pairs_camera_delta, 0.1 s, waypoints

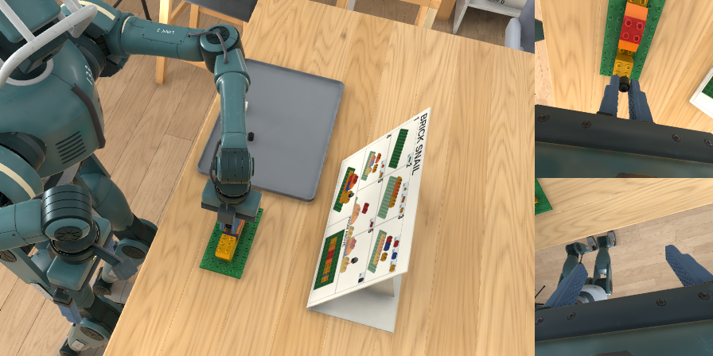R -281 167 983, -8 58 81, -28 77 -58, 110. L -80 99 1295, -9 58 81, 96 27 -8, 14. Base. Camera 1241, 8 -58 -81

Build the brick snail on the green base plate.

R: position x=+0 y=+0 z=+0 | L: position x=+1 y=+24 z=+15 rotation rx=-0.8 ry=+0.4 rz=-0.5 grip=-14 | base forward=+0 left=+0 turn_left=+0.0
